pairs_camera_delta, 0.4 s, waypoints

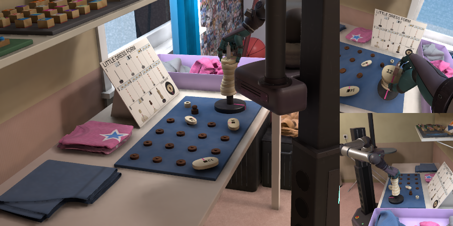R 238 -219 1993, -13 99 1, -88 -12 47, 36, tips 15 11 124, 15 80 125, 7 44 65, -10 41 58, -22 40 53. Base. Camera 783, -7 -93 -37

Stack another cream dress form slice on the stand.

position x=-1 y=-7 z=-3 rotation rx=-0.1 ry=-0.7 rz=-0.3 grip=-2 thumb thumb_x=+0 thumb_y=+0 thumb_z=+0 index index_x=+0 index_y=+0 index_z=+0 middle middle_x=+0 middle_y=+0 middle_z=+0 ring ring_x=+0 ring_y=+0 ring_z=+0 little little_x=+0 little_y=-1 little_z=+1
